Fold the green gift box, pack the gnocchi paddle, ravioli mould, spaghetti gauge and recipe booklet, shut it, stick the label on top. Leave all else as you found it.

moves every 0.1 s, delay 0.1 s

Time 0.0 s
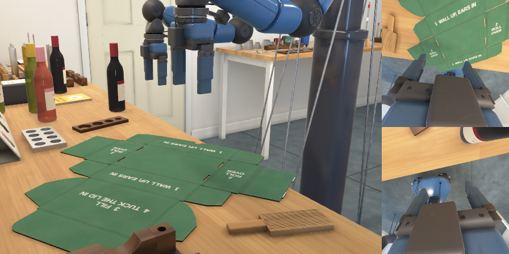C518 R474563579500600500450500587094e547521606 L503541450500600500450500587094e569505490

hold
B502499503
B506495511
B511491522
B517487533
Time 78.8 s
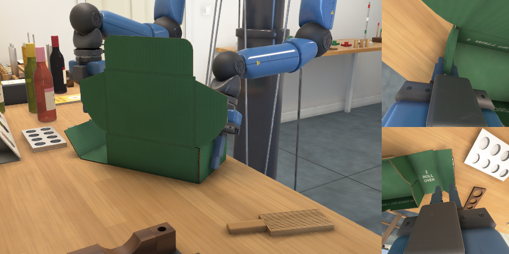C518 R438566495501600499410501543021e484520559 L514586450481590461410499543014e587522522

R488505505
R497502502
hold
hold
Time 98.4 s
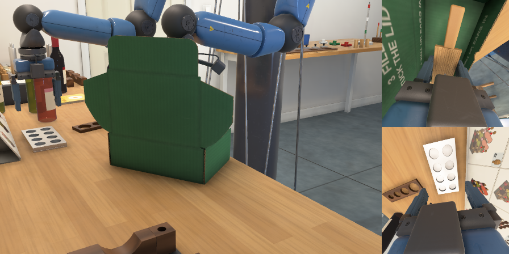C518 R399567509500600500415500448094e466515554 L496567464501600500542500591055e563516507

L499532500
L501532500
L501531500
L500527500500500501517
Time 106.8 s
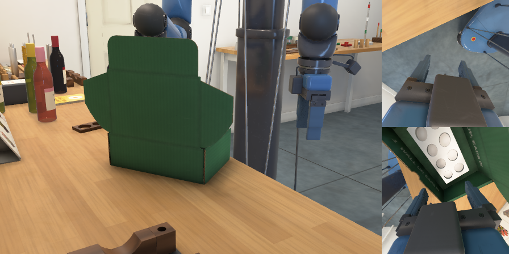C518 R479566482501600499423500436090e492521560 L567565450500600500501500600072e590522525

R483502522500517500500
R483502522500516500500
R484502522500516500500
R484502522500516500500
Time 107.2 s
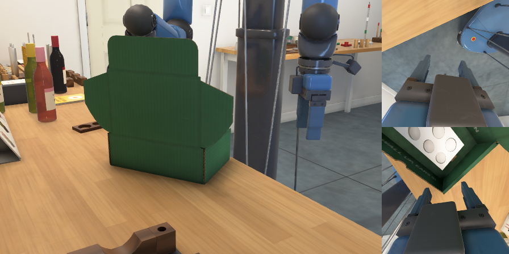C518 R472567492500600500409500458076e493522568 L567565450499600500501500600072e590522525

R484503522501517500500
R484503522501517500500
R484503523500516500500
R483503523500516501500
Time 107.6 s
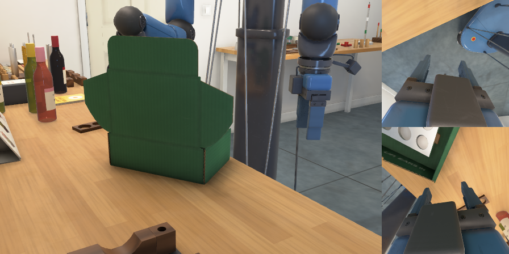C518 R465568502501600500401501483076e495522575 L567565450499600500501500600072e591522525

R483504523500517501500
R484503522500517500500
R484503523501516500500
R484504523501516500500
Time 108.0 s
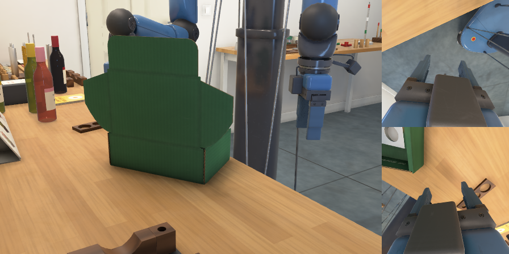C518 R457570512500600499400501509076e498522580 L567565450499600500501500600072e591522525

R484504523500516500500
R483504523500516501500
R483504523500517501500
R484504523500517500500
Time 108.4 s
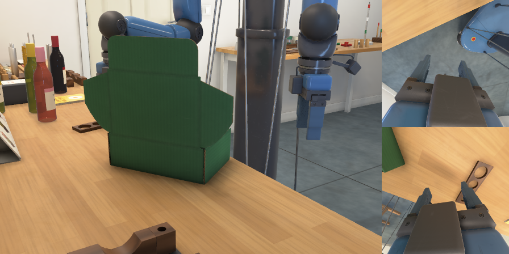C518 R450572523500600500406500533076e502521583 L567565450500600500501500600072e591522525

R484504523501516500500
R484504523501516500500
R484504523500516500500
R483504523500516501500
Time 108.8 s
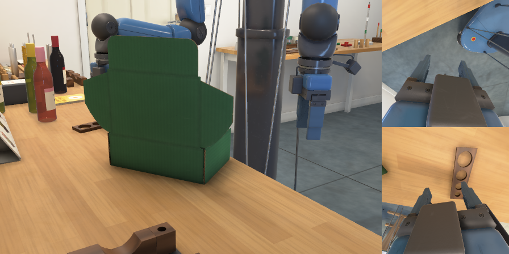C518 R443573533501600500418501557076e505521582 L567565450499600500501500600072e591522525

R484503521501516501500
R491502513501510500500
hold
hold
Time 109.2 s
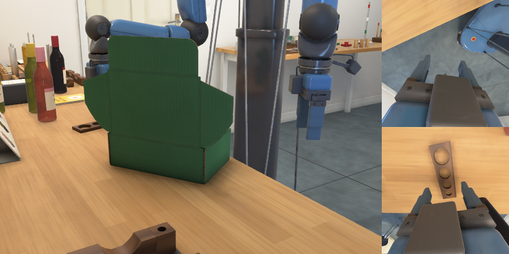C518 R437575541500600500432500573076e506521580 L567565450500600500501500600072e591522525

hold
hold
hold
R496516498500499500500
